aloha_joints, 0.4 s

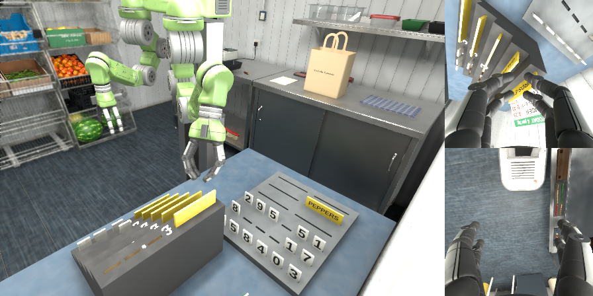R joints -32 -58 96 80 105 165 47, 314 -48 162, 0 0 -100, 0 100 0, 126, tips 18 -74 147, 18 74 147, -18 74 147, -18 -74 147. L joints 71 -27 88 73 74 -146 -55, 274 576 255, 34 25 -91, -63 78 -2, 15, tips 19 16 146, 18 -16 146, -18 -16 147, -18 15 146. Torso joints 763. Base. Camera 594 1031 678, -55 -65 -52, -78 63 4
[1.242, -0.479, 1.533, 1.280, 1.292, -2.553, -0.955, 0.12, 0.019, 0.016, 0.146, 0.018, -0.016, 0.146, -0.018, -0.016, 0.147, -0.018, 0.015, 0.146, -0.566, -1.010, 1.680, 1.398, 1.829, 2.880, 0.824, 1.00, 0.018, -0.074, 0.147, 0.018, 0.074, 0.147, -0.018, 0.074, 0.147, -0.018, -0.074, 0.147, 0.763, 0.000, 0.000, 0.000]

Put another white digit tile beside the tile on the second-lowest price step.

[1.526, -0.499, 1.502, 1.285, 1.394, -2.593, -0.856, 0.12, 0.019, 0.016, 0.146, 0.018, -0.016, 0.147, -0.018, -0.016, 0.147, -0.018, 0.016, 0.147, -0.566, -1.010, 1.680, 1.399, 1.829, 2.880, 0.824, 1.00, 0.018, -0.074, 0.147, 0.018, 0.074, 0.147, -0.018, 0.074, 0.147, -0.018, -0.074, 0.147, 0.763, 0.000, 0.000, 0.000]
